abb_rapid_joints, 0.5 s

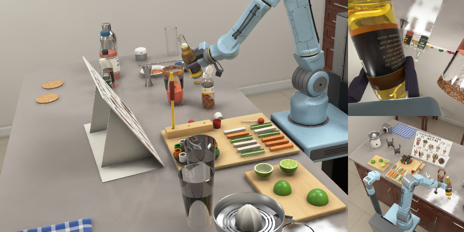R joints -10 9 -26 134 -144 33 112, 509 -186 116, 68 -57 -46, 33 80 -50, 60. Torso joints 456. Base. Camera 930 1490 714, -18 -89 -43, -97 23 -8
MoveAbsJ [-9.7,9.2,-25.6,133.7,-144.3,32.7,112.5], vmax, fine, tool0;
g_MoveTo 60.1;
Set_torso [456.1];
Set_base [0.0,0.0,0.0];

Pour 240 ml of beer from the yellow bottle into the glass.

MoveAbsJ [-16.9,10.9,-31.5,131.7,-129.2,35.7,80.0], vmax, fine, tool0;
g_MoveTo 44.8;
Set_base [0.0,-0.1,0.0];
